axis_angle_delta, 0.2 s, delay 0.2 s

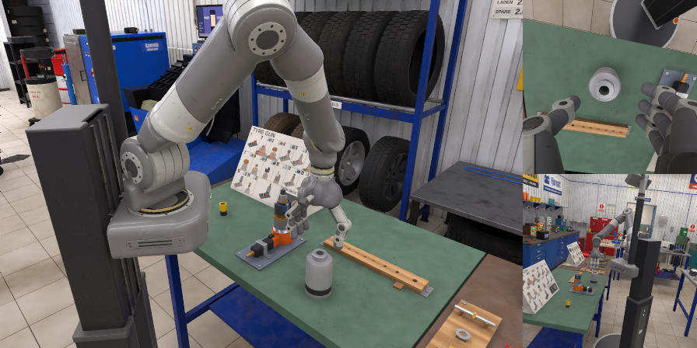R 452 70 182, -2 -1 -100, -73 69 0, 96, tips 0 -61 176, 30 58 178, 0 58 178, -30 58 178. Base. Camera 229 -784 752, 8 91 -40, 100 -9 -2

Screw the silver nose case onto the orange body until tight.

position: 0.2 -1.1 -1.9; rotation: 0.04 -0.07 1.00 12.6; thumb: 0.0 0.0 0.0; index: 0.0 0.0 0.0; middle: 0.0 0.0 0.0; ring: 0.0 0.0 0.0
base: 0.0 0.0 0.0
